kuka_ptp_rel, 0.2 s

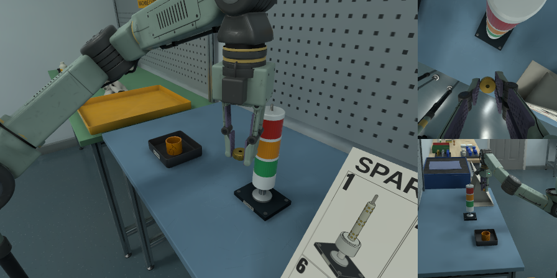R joints -34 118 74 87 61 105 -105, 700 -136 206, 0 -1 -100, 70 -71 1, 26. Torso joints 602. Base. Camera 536 -465 429, 27 83 -49, 95 -32 -2

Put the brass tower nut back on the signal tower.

PTP_REL {A1 1.91, A2 2.15, A3 -0.67, A4 -7.40, A5 0.20, A6 3.89, A7 -13.83}
GRIP(19.6)
